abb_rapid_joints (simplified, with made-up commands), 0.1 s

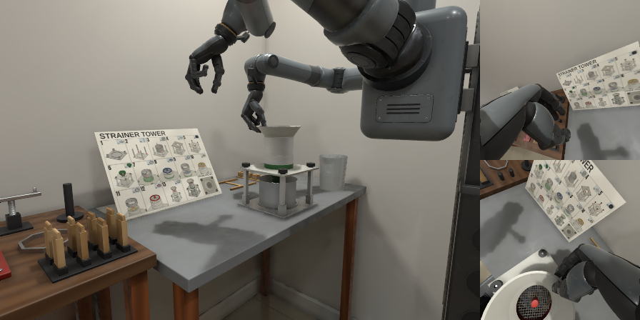R joints 78 52 -63 106 94 -94 61, 507 -63 275, -60 -6 -80, 78 14 -60, 0, tips 17 37 124, 24 55 124, 6 53 124, -14 43 57. L joints 111 83 -90 131 79 -88 97, 529 192 394, -2 1 -100, -89 -46 1, 26, tips 17 -25 123, 25 -67 125, 6 -68 124, -13 -40 66. Torso joints 670. Base. Camera -35 775 312, 60 -79 -15, -80 -61 0
T_ROB_R: MoveAbsJ [78.4,52.4,-62.7,106.2,93.7,-94.4,60.8], v10, fine, tool0;
T_ROB_R: g_MoveTo 0.4;
T_ROB_R: Set_thumb [16.7,37.2,123.6];
T_ROB_R: Set_index [24.2,55.2,124.4];
T_ROB_R: Set_middle [5.6,53.0,124.4];
T_ROB_R: Set_ring [-13.6,43.0,56.7];
T_ROB_L: MoveAbsJ [110.8,83.3,-90.1,131.1,79.5,-87.6,96.9], v10, fine, tool0;
T_ROB_L: g_MoveTo 25.7;
T_ROB_L: Set_thumb [17.0,-25.4,123.3];
T_ROB_L: Set_index [25.4,-67.4,124.6];
T_ROB_L: Set_middle [5.6,-67.8,124.5];
T_ROB_L: Set_ring [-13.1,-40.1,66.5];
Set_torso [669.9];
Set_base [0.0,0.0,0.0];

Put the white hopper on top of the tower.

T_ROB_R: MoveAbsJ [78.3,52.4,-62.7,106.3,93.7,-94.4,60.9], v20, fine, tool0;
T_ROB_R: g_MoveTo 3.1;
T_ROB_R: Set_thumb [16.7,35.7,123.1];
T_ROB_R: Set_index [24.2,57.7,123.9];
T_ROB_R: Set_middle [5.6,55.5,123.9];
T_ROB_R: Set_ring [-13.5,43.1,56.7];
T_ROB_L: g_MoveTo 25.8;
T_ROB_L: Set_thumb [16.9,-24.9,123.2];
T_ROB_L: Set_index [25.8,-68.1,124.6];
T_ROB_L: Set_ring [-13.2,-40.2,66.3];
